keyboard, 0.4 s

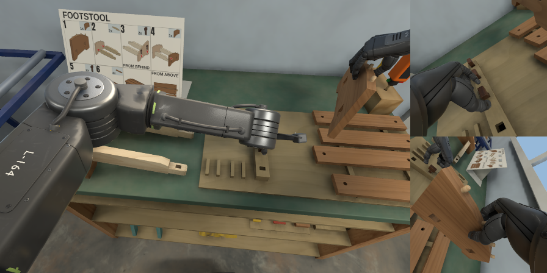R 387 301 432, 11 97 24, -90 0 43, 13, tips 14 23 105, 20 48 106, 6 48 105, -9 36 47, -18 35 43. L 161 457 335, 23 97 -3, -9 -1 -100, 26, tips 13 -12 104, 13 -66 105, 6 -36 63, -8 -34 56, -18 -32 50. Base. Head -4 51. Camera 1275, 0 79 62, 100 0 0

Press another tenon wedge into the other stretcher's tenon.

R> x13 L> f2 x9 thumb 0 -5 0 index 0 7 0
